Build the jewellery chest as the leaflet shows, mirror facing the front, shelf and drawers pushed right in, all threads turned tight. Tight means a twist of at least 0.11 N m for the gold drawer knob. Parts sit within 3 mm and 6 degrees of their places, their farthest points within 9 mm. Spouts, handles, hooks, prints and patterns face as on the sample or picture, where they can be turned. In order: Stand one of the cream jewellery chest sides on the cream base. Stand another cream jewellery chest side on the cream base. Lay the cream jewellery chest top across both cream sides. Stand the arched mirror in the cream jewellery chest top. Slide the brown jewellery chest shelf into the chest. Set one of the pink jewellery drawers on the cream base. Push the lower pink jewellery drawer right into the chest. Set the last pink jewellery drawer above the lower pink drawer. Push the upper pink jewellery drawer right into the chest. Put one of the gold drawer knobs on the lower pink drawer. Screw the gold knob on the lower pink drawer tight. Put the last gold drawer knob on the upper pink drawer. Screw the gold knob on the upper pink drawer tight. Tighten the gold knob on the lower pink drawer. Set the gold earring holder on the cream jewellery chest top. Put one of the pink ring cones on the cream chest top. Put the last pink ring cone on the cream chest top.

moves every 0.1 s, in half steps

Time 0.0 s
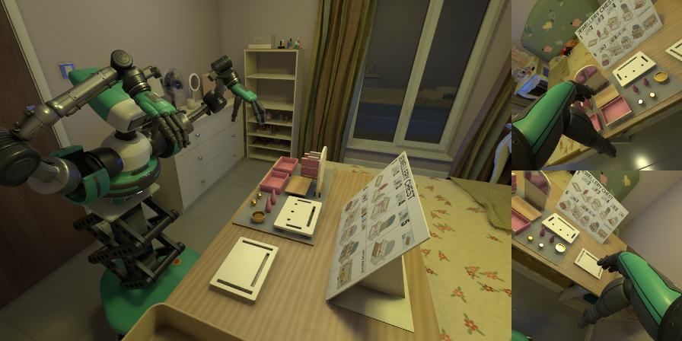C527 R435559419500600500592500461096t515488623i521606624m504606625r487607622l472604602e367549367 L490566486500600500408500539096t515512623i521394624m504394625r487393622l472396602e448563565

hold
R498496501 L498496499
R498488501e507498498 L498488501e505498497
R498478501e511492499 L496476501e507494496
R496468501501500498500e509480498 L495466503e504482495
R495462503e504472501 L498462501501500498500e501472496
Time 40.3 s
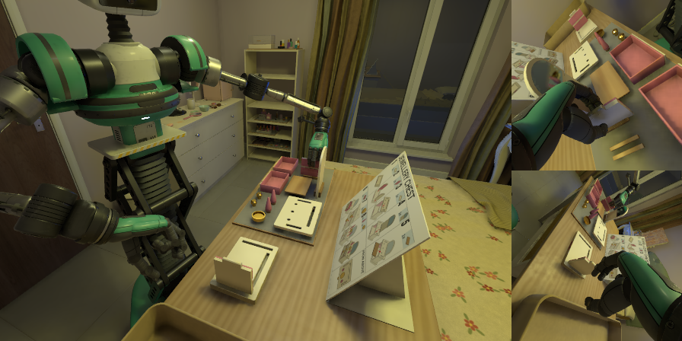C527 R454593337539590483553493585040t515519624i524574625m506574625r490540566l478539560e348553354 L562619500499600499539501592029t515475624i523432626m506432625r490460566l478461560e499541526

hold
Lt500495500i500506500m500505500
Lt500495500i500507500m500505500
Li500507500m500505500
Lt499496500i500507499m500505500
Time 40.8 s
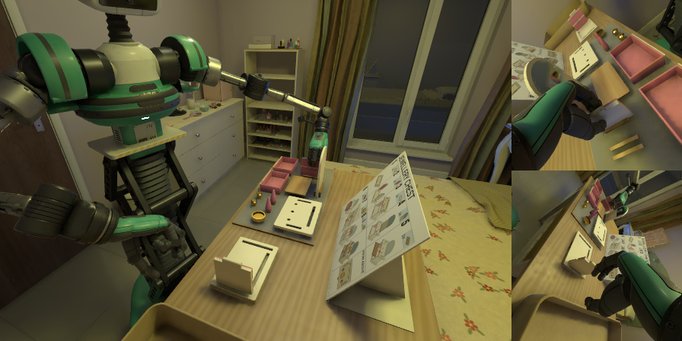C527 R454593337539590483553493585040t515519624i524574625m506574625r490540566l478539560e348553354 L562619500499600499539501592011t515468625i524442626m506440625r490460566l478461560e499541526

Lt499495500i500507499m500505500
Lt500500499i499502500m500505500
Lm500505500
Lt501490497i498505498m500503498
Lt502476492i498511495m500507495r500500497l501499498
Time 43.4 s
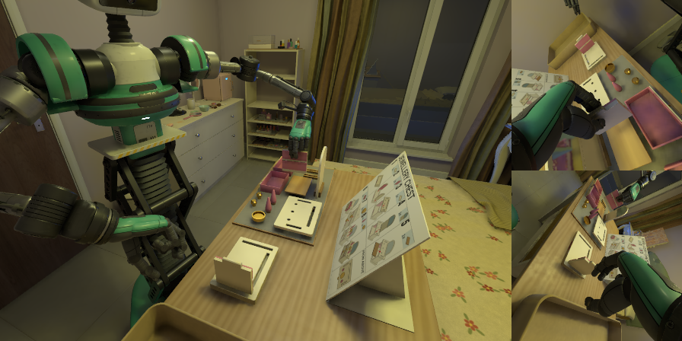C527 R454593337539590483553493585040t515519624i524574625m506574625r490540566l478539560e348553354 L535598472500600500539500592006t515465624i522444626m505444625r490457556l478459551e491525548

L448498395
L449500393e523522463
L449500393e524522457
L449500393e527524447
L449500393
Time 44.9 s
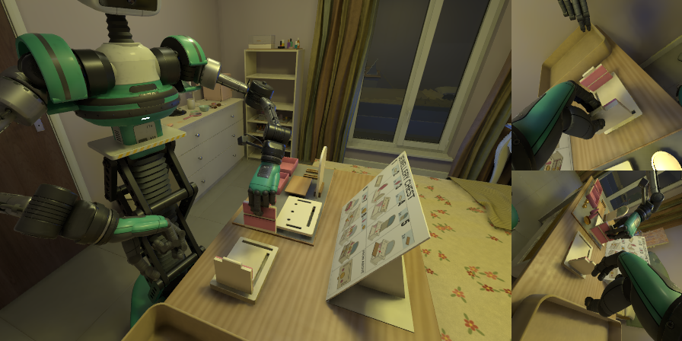C527 R454594337539590483553493585040t515519624i524574625m506574625r490540566l478539560e348553354 L499606394500600501539500592006t514465624i522444626m505444625r490457556l478459551e502545498

L491512481
L496506493t502468485
hold
hold
hold
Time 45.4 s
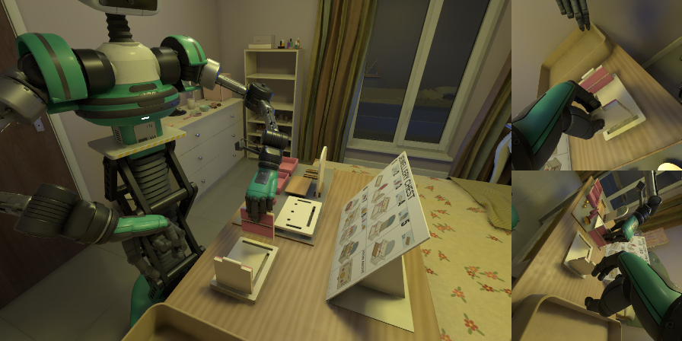C527 R454593338539590483553493585040t515519624i524574625m506574625r490540566l478539560e348553354 L497608392500600500539500592006t513465624i522444626m505444625r490457556l478459551e502546495

L500504500
L499512502
L499522502501500502500
L499528502
L498530499501498502500
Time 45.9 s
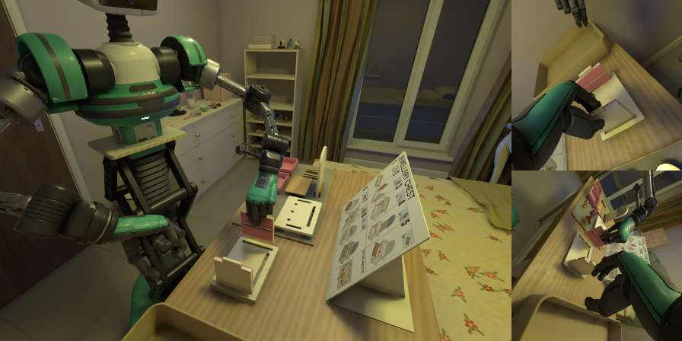C527 R454593338539590483553493585040t515519624i524574625m506574625r490540566l478539560e348553354 L497612392499600501539500592006t513465624i522444626m505444625r490457556l478459551e501548494

L498528499
L498518499
L500510500
hold
hold
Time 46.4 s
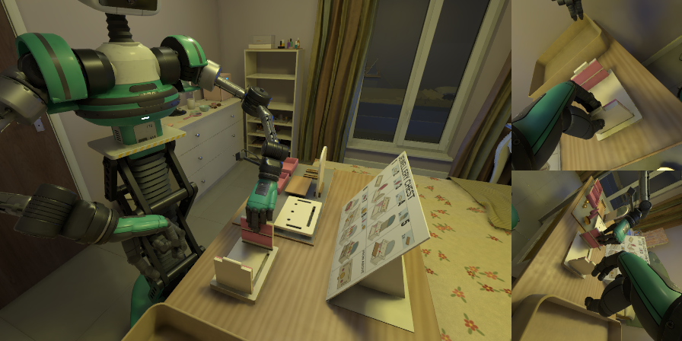C527 R454593337539590483553493585040t515519624i524574625m506574625r490540566l478539560e348553354 L497616392498600501538500592006t513465624i522444626m505444625r490457556l478459551e500549494

hold
L500500500
L498502499
L498506501
L498508501
L500506500
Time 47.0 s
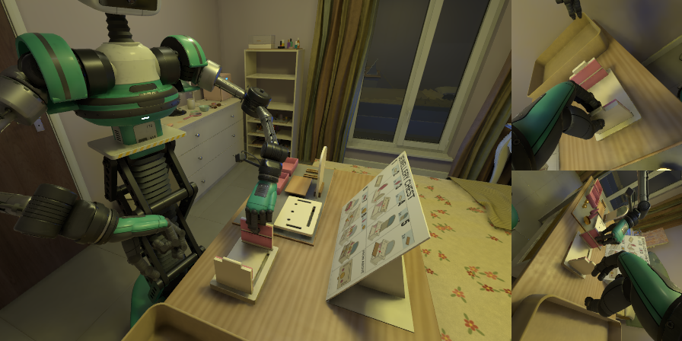C527 R454593337539590483553493585040t515519624i524574625m506574625r490540566l478539560e348553354 L497618392498600501538500592006t513465624i522444626m505444625r490457556l478459551e499550494

L500504500
hold
Lt503469486
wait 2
Lt504464482i497522490m500518490
Lt505462481i496523489m500518489
L498504501m499519489
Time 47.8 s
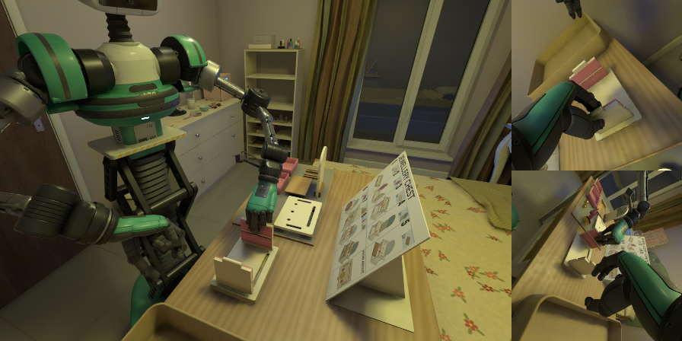C527 R454593337539590483553493585040t515519624i524574625m506574625r490540566l478539560e348553354 L497618391498600501538500592006t513465624i522445626m506444625r490457556l478459551e499550493

L498506501t504462480i496521489m498519488
L499510502i494519491
L499514502
L499520504
L499526504t504460479i491514494m499517490
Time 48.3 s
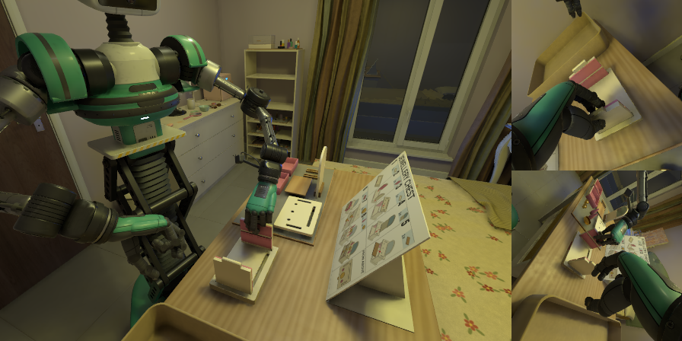C527 R454593338539590483553493585040t515519624i524574625m506574625r490540566l478539560e348553354 L497618391499600500538500593005t514466624i530446625m506445624r490457556l478459551e499551493

L500532506
L500538506i491515493m499517491
L502540507502502501500t507460478i492521490
L504538507
L502536509
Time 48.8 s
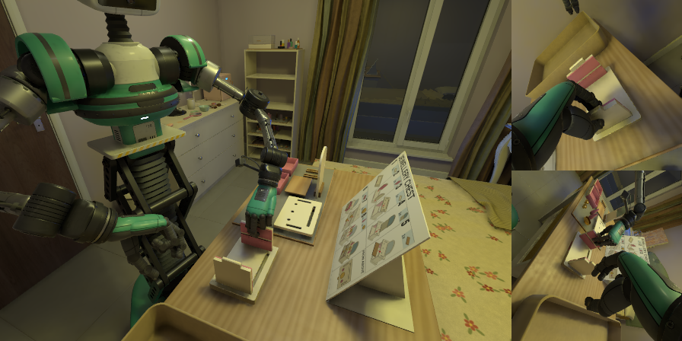C527 R453593338539590483553493585040t515519624i524574625m506574625r490540566l478539560e348553354 L497621391499600500538501592005t513464624i524444626m506444624r490457556l478459551e498552493

L501534511
hold
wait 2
L501528511
L500522508
L500514506502500501500
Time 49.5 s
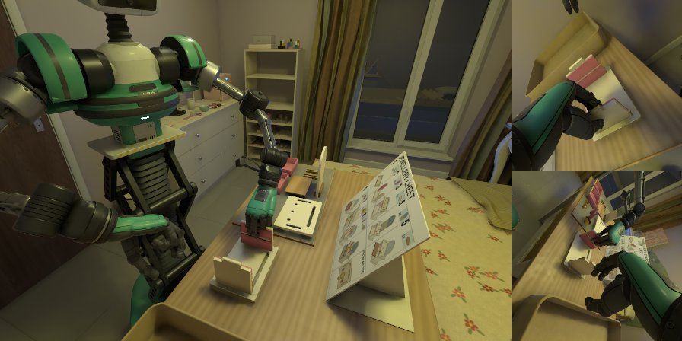C527 R453593338539590483553493585040t515519624i524574625m506574625r490540566l478539560e348553354 L497621391499600499538501592005t513464624i524444626m507444624r490457556l478459551e498552493

L499510504
L499506502500500500500
hold
L499506502
hold
hold
L500500500500500500500
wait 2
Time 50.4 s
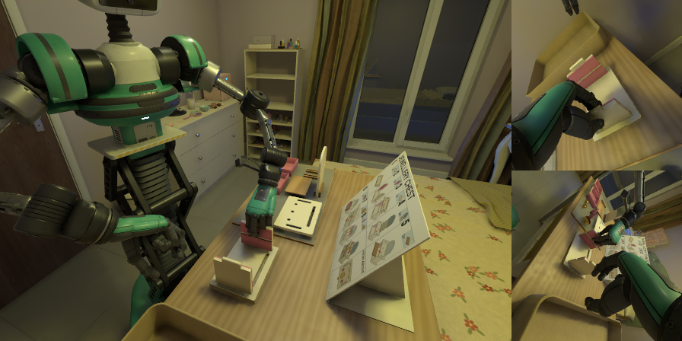C527 R454593337539590483553493585040t515519624i524574625m506574625r490540566l478539560e348553354 L497621391499600499538502593005t513464624i524444626m507444625r490457556l478459551e498552494

L500500500
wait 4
Lt505471487i497516493m498514493
Lt501491497i499505498m499504498
Lt500501500i499499500m501500500
Lt500501500i499498500m502499500
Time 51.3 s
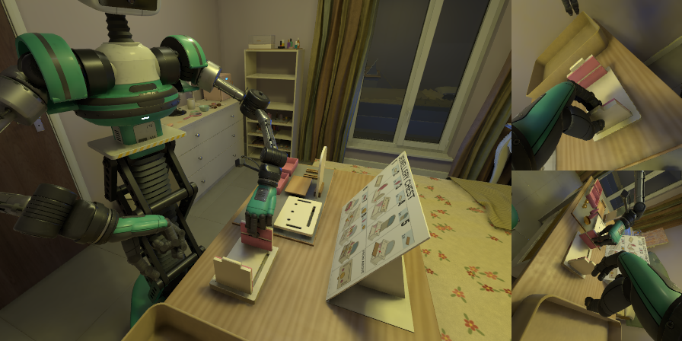C527 R454593337539590483553493585040t515519624i524574625m506574625r490540566l478539560e348553354 L497621391499600499538501593009t513467624i524443626m507443625r490457556l478459551e498552494

Lt500501500i500498500m501498500
Lt500501500i500498500m500498500
Lt501505500i500493500m500494500r500501502l500501501
Lt502510500i500489499m500489500r500502504l500501503
Lt502508500m500491500r500503505l501502506
Lt501504500r500501506
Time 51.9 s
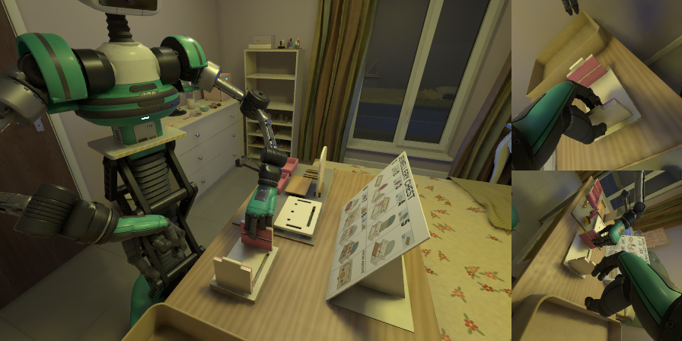C527 R454593337539590483553493585040t515519624i524574625m506574625r490540566l478539560e348553354 L497621391499600499538501593028t514475624i524432625m507432625r490459560l478460554e498552494

Lm499499500
Lr500500505l500500503
Lr500500503l500500502
L499502502r500500504l500500502
L499502504r500500504
